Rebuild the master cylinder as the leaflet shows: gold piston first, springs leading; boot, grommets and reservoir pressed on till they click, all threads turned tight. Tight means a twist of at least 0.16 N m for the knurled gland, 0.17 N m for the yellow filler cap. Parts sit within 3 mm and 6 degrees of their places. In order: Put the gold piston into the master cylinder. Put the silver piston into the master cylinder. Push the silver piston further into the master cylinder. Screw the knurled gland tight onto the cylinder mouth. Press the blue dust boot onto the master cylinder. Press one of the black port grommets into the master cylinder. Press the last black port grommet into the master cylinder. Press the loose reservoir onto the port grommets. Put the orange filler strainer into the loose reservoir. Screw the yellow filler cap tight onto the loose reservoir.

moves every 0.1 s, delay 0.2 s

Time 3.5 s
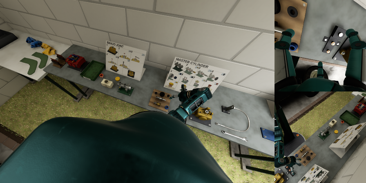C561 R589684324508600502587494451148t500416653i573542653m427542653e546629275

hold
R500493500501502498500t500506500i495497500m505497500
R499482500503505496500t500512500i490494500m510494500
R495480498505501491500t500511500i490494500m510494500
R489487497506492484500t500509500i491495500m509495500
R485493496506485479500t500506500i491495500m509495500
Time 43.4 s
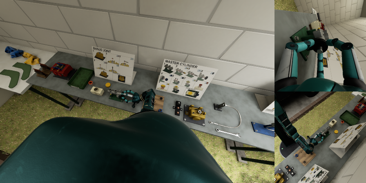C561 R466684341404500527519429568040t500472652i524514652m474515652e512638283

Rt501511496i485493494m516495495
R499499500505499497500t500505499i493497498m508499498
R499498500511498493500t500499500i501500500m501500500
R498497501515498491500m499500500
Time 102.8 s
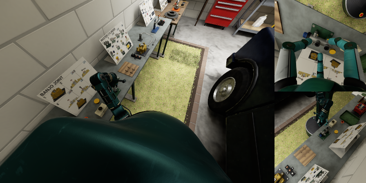C561 R449657347492598517443509419054t500465652i530518652m470518652e478637278

hold
hold
hold
R495500492501497501500
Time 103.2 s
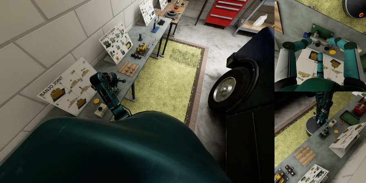C561 R449657346492598516443509418054t500465652i530518652m470518652e477637277

R489500483502494501500
R481501473504491502500
R475502466504489502500
R472506460502487501500
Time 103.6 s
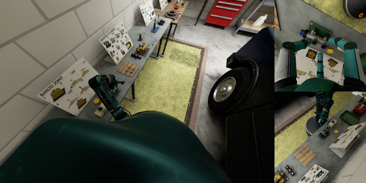C561 R445657340489598519449511415054t500465652i530518652m470518652e478639272

R470511457500486499500
R469517458496486496500
R470521460492486494500
R473522466490488492500
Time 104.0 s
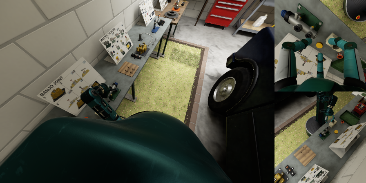C561 R432662322487598517467512406054t500465652i530518652m470518652e478642262

R477521472491490491500
R483516479493492492500
R489511485495495495500
R495505493497498498500
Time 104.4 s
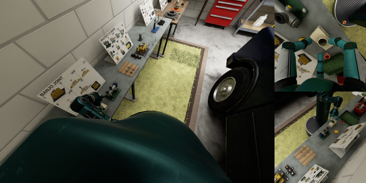C561 R423670310497600504482503402054t500465652i530518652m470518652e474641260

hold
R501500500
hold
R500501500
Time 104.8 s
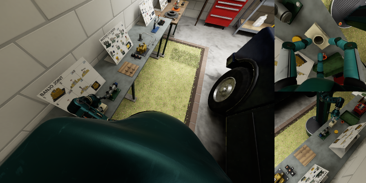C561 R421672307500600501485501401054t500465652i530518652m470518652e471641260

R499507502
R499513504
R499516503
R499516501
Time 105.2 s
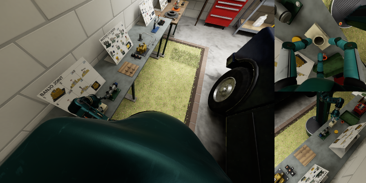C561 R421675308500600500485500401054t500465652i530518652m470518652e472641260

R500515500
R500513500
R500508500
hold
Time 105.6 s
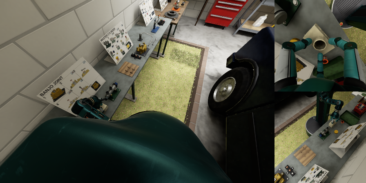C561 R421681308500600500485500401054t500465652i530518652m470518652e473641260

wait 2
Rt500504500i496498500m504498500
hold
Rt500504500i496498500m504498500
Rt500504500i496498500m504498500
